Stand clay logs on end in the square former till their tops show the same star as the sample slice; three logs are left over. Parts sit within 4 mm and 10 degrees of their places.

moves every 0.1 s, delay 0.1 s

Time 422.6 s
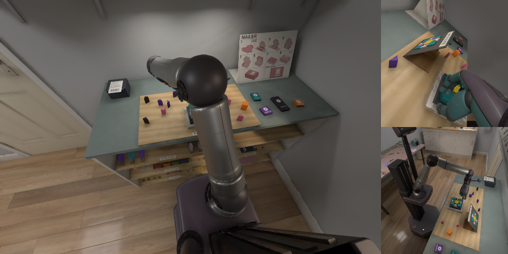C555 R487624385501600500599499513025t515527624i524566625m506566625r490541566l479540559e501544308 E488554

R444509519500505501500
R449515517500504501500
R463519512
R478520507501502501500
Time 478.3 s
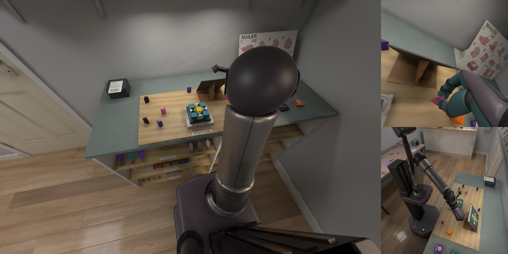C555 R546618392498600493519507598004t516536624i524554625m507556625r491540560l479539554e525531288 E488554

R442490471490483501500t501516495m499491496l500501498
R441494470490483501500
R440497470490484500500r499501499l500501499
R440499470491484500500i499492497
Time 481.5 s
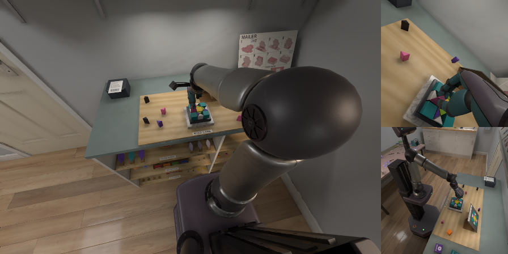C555 R502622368505599490480511597005t515536624i524554625m507556626r490543556l478542551e528528270 E488554

R501512494508500502500
hold
R501503498
R501501499501500500500
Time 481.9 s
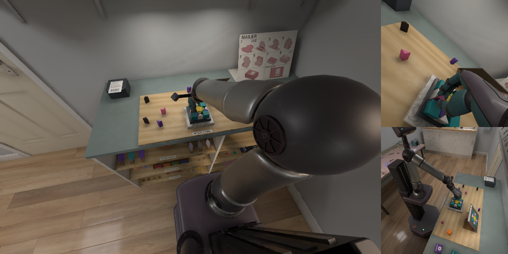C555 R502626367503600499480501598004t515536624i524554625m507556626r490543556l478542551e530528268 E488554

hold
hold
hold
Rt500508497i499498499m499494497
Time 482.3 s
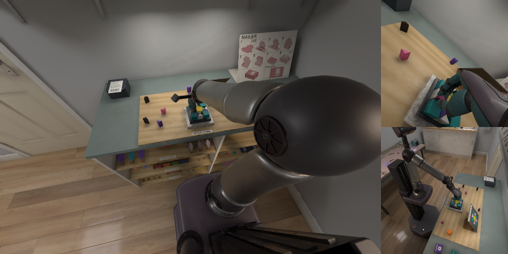C555 R502626367503600500480501598004t515536624i524554625m507556626r490543556l478542551e530528268 E488554

Rt500503499i500499500m500498499
Rt500499500i500501500m500501500
Rt500497500i500503500m500503500
Rt500495500i500505500m500505500
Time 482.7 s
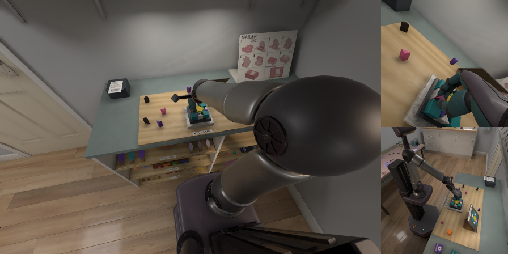C555 R502626367503600500480501598007t515534624i524555625m507557626r490543556l478542551e530528268 E488554

Rt500491500i500510500m500511499r500498503l500498504
Rt500495500m500508499r500497504l500499503
Rm500504500r500498506l501498505
R502499499l501499503
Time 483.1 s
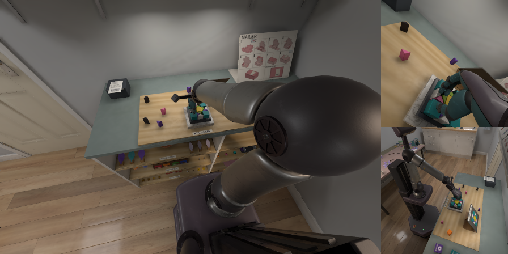C555 R502626367503600500480501598024t515527624i524565625m507567625r490541560l478540554e530528268 E488554

R508495499
R518492499500502500500r500500502l500500502
R537492499500505501500i499500500r500500502
R555494498500509501500r500500502l500500502
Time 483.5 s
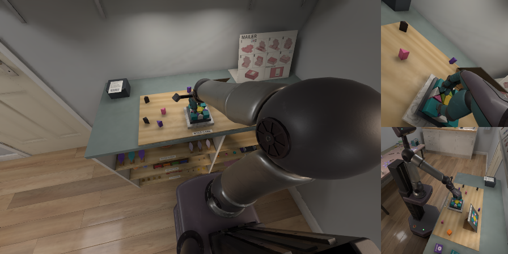C555 R505625367503600500481501598024t515527624i524566625m507567625r490540564l478539557e531528266 E488554

R567497497500513501500r500500502l500500502
R572498497500515501500
R573499497500517501500
R574500497500518500500
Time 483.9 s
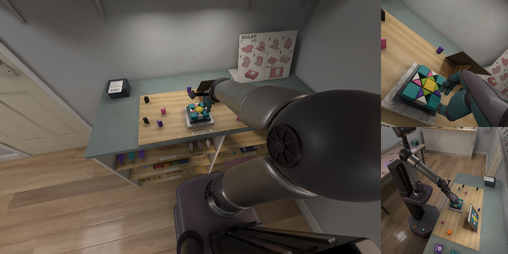C555 R526624366501600499495501600024t515527624i523566625m507567625r490540566l478539559e532528262 E488554

R574502497500518500500l501500500
R574504497500517500500
R573508498500515500500
R569513498501514500500
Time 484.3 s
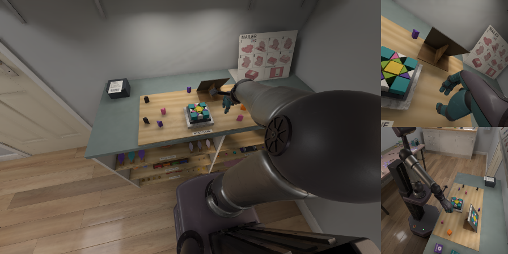C555 R550625366500600499515501599024t515527624i523566625m507567625r490540566l479539559e531528265 E488554

R554518498501511500500
R537521498
R520516498500504500500
hold
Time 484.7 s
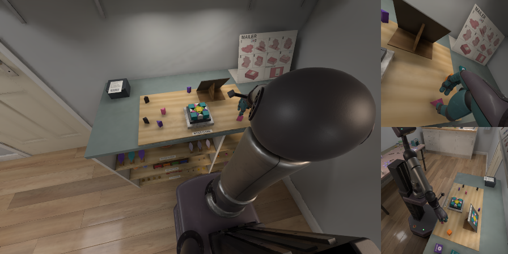C555 R567630365500600500526500597024t515527624i523566625m507567625r490540566l479539559e529528275 E488554

hold
hold
hold
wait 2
R500500500
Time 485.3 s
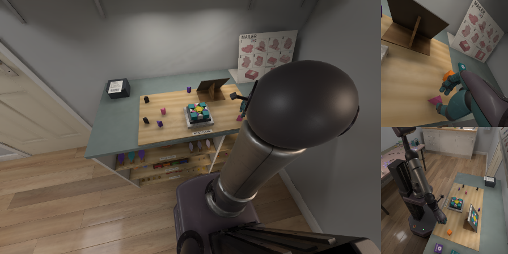C555 R568632365500600499527501596024t515527624i523566625m507567625r490540566l479539559e529529276 E488554

R499500500
hold
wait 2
R500506500t500504500i500497500m500495500
R500513500
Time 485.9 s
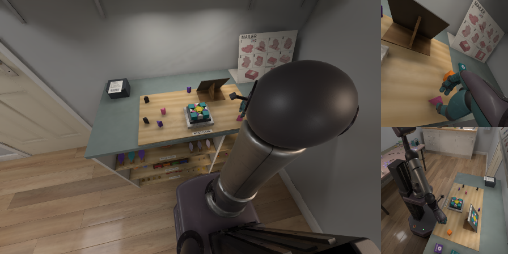C555 R568632365500600500527500596022t515528624i523565625m507566625r490540566l479539559e529529276 E488554

R500513499t500504500i500497500m500495500
Rt499504500i500497500m500495500
Ri500497500m500495500
Rt500504500i500496500m500495500
